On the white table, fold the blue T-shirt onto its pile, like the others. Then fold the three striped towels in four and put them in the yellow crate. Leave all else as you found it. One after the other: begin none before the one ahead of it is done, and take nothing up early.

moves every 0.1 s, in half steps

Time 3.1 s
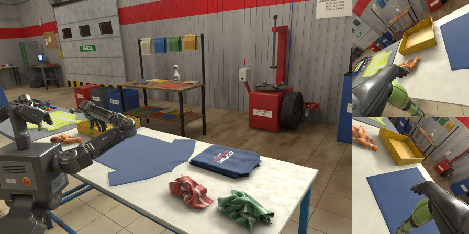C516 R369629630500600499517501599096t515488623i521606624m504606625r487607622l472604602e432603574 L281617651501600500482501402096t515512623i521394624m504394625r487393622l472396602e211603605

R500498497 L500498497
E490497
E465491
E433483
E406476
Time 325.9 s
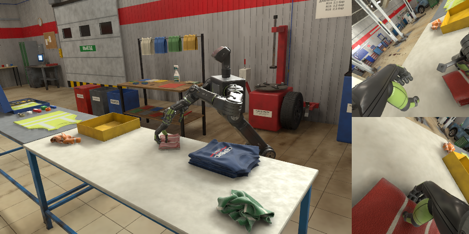C516 R469673682517598500402517498030t514523624i521569625m504566625r488564622l472570609e507628758 L493616637483598497597517517044t515483624i521423625m504423625r487423622l472420609e573586583

R510506504t500504500i500495500m500495500r500494500l500495500
R512506504t501504500i500495500m499495500r500494500l500495500
R512506504t501504500i500495500m499495500r500494499l500495500
R512506504i500494500m500494500r500494499l500494500
R512508502t500504501i500493500m500494500r500494500l500494500
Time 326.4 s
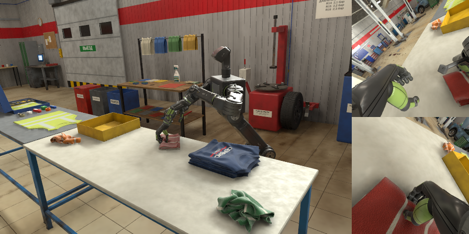C516 R471672683517599500401517498020t514526624i521564626m504559626r487556622l472561609e507628758 L493616637483598497597517517044t515483624i521423625m504423625r487423622l472420609e573586583

R512508502i500492499m500494499r500495500l500494500
R512508502t501502500i500491499m500493499r500494500l500494500
R512508504t501501500i500496499m500493499r500494499l500494500
R512508504m500493499r500494499l501494500
Rm500493499l501494500
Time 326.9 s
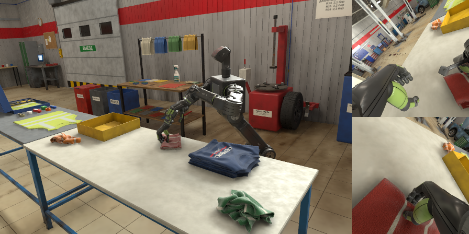C516 R472672682517599500401517498018t514524625i521561626m503553627r487548622l472552610e507629758 L493616637483598497597517517044t515483624i521423625m504423625r487423622l472420609e573586583

Rt501506499i500496499m501497499r501500500l501498500
Rt502520495i499489497m501494497
Rt504533489i499482494m501491495
Rt506542482i499478491m501488493r500499499
R504508504m501487493l500499500
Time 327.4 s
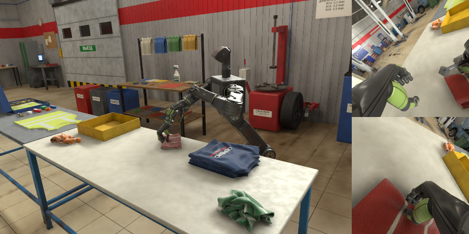C516 R473672682517598500402517498010t514528624i526554625m503552626r488550622l473551610e507629758 L493616637483598497597518517044t515483624i521423625m504423625r487423622l472420609e573586583

Rt506540483r500497499
Ri492485493m503486493
Rt505541482i491485493m504486494
Ri492483492
Rt506541482i496479491
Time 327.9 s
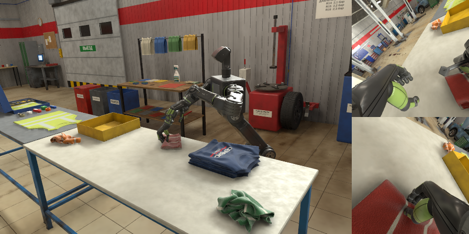C516 R473672683517598500402517498009t515530625i524555625m503552627r487549622l473549610e507629758 L493616637483598497597517517044t515483624i521423625m504423625r487423622l472420609e573586583

Rm503485493
hold
Rt505542481i495479490
Rt505543481r500499500
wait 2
R508498504i496478490
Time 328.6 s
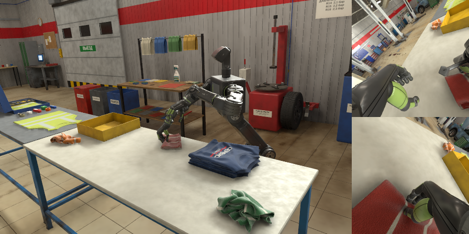C516 R473672682517599500402517498008t514529625i523554626m501551627r487548622l473549610e507629758 L493616637483598497597517517044t515483624i521423625m504423625r487423622l472420609e573586583

R514480504500500502500
R516464502500500506500
R516454502e490484500
R518450502500500506500t505542480i497476489e488480498
R520452502500500506500
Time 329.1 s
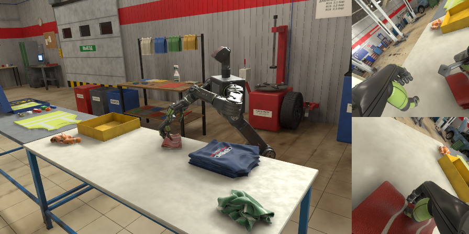C516 R476663683513599500401513498007t514531625i522555626m501551627r487548622l473549610e506626759 L493616637483598497597517517044t515483624i521423625m504423625r487423622l472420609e573586583

R522452502500500506500e490480496
R522452502500500506500e484468498
R522452502500502506500e480460500
R520452502500502504500e478456498
R516450502500500504500e480454496
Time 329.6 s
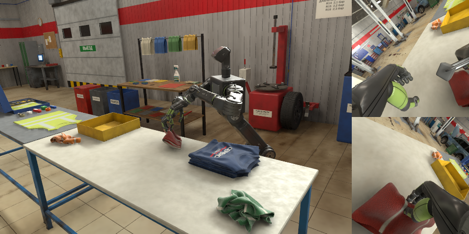C516 R481650683507600500400507499007t515531625i522555627m501551627r487548622l473549610e501617759 L493616637483598497597517517044t515483624i521423625m504423625r487423622l472420609e573586583

R508448502500500504500e480448498
R504446502500500506500e482444498
R502444504500500506500e484444498
R504444502500500506500e486442496
R504444502500500504500e488442496
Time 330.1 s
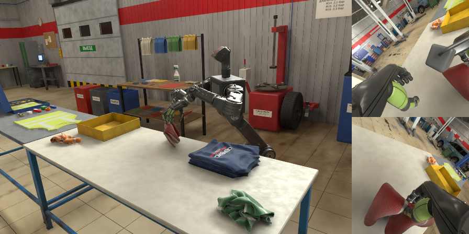C516 R482636683501600500400501499007t515531625i522555627m501551628r487548622l473549610e496603759 L493616637483598497597517517044t515483624i521423625m504423625r487423622l472420609e573586583

R500442502500500506500e490436496
R492444502500500506500e492434500
R488444502500500506500e494436504
R488444504500500508500e498438502 Le502498500
R488444502500500508500e500440504
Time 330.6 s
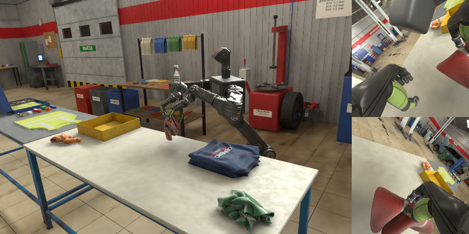C516 R479622683495600500400495498007t514531625i522555627m501552628r487549622l473549610e495585759 L493616637483599497597517517044t515483624i521423625m504423625r487423622l472420609e573586583

R488444502498500508500e504434500
R492460504e504454502
R498480502500500502500e502484502
R500492502e500498500
Re500500500
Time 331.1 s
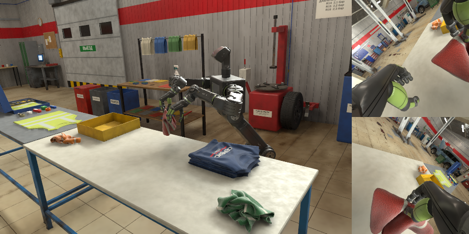C516 R477614683491600500400491498007t514532625i522555627m501552628r487549623l473549610e495576760 L493616637483598497597517517044t515483624i521423625m504423625r487423622l472420609e573585583

hold
hold
hold
hold
hold
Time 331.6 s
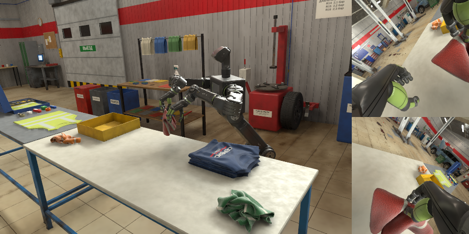C516 R477614683491600500400491498007t514532625i522555627m501552628r487549623l473549610e495576760 L493616637483598497597517517044t515483624i521423625m504423625r487423622l472420609e573585583

hold
hold
hold
hold
hold
